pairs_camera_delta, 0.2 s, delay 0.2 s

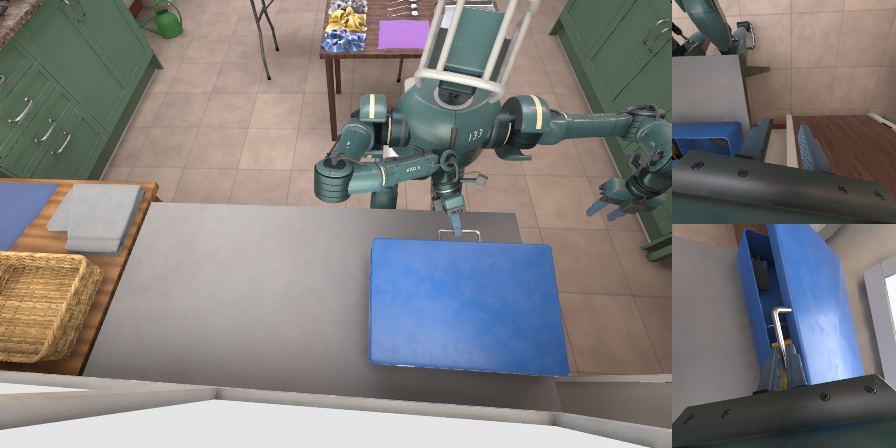R 340 19 847, 34 88 34, -8 39 -92, 8. L 723 -28 821, 3 46 88, 95 26 -17, 41. Base. Camera 1725, -5 -46 -89

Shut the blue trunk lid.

R: position x=+5 y=+7 z=+25 rotation rx=+1.8 ry=+0.3 rz=-0.7 grip=-3 | L: position x=+0 y=+0 z=+1 | base forward=+0 left=+0 turn_left=+0.0
